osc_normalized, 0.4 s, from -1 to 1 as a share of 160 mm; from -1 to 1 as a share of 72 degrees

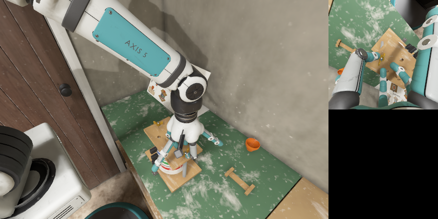R 449 -187 205, 0 0 -100, 39 92 0, 36, tips 0 -25 146, 113 -37 129, 16 21 146, -15 21 147, -111 -36 131. Base. Camera 207 -376 645, 50 56 -66, 71 -70 -6

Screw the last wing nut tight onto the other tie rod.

[-0.006, -0.002, -0.005, 0.000, 0.001, 0.022, 0.55, 0.000, 0.000, 0.000, 0.000, 0.000, 0.000, 0.000, 0.000, 0.000, 0.000, 0.000, 0.000, 0.000, 0.000, 0.000, 0.000, 0.000, 0.000]
